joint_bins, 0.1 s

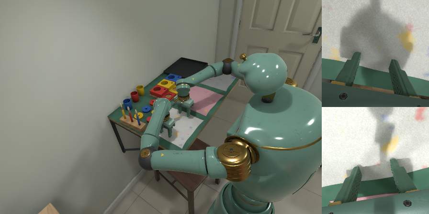R joints 98 18 -98 87 -119 100 -56, 501 -55 975, 0 0 -100, 100 8 0, 50. L joints 82 32 -76 99 119 -121 20, 486 140 976, 1 0 -100, -100 -8 -1, 50. Torso joints 335. Base. Camera -42 624 1782, 57 -51 -65, -73 -67 -12

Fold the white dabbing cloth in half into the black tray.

127 128 127 128 127 127 129 116 127 128 128 127 126 129 127 115 128 128 128 128
